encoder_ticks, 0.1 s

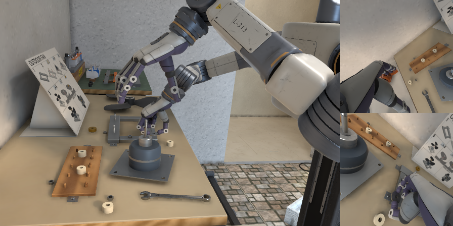R joints 57 43 -72 117 35 -88 75, 515 -146 31, -8 0 -100, 99 -12 -8, 14, tips 17 26 107, 18 66 108, 6 44 69, -10 41 62, -21 40 56. L joints 79 44 -56 111 58 -98 54, 567 187 258, 0 0 -100, -100 0 0, 96, tips 15 12 123, 21 -106 124, 4 -106 125, -13 -107 122, -28 -104 102. Torso joints 662. Base. Camera 625 777 414, -16 -94 -31, -99 15 6
2702,2533,1234,3380,2451,1044,2896,14,17,26,107,18,66,108,6,44,69,-10,41,62,-21,40,56,2944,2548,1416,3307,2712,930,2663,96,15,12,123,21,-106,124,4,-106,125,-13,-107,122,-28,-104,102,662,0,0,2048

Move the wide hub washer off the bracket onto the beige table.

2692,2472,1199,3425,2382,980,2972,0,17,29,106,18,61,106,6,44,69,-11,41,61,-21,40,56,2945,2548,1417,3308,2712,929,2663,96,15,12,123,21,-106,124,4,-106,125,-13,-107,122,-28,-104,102,662,0,0,2048
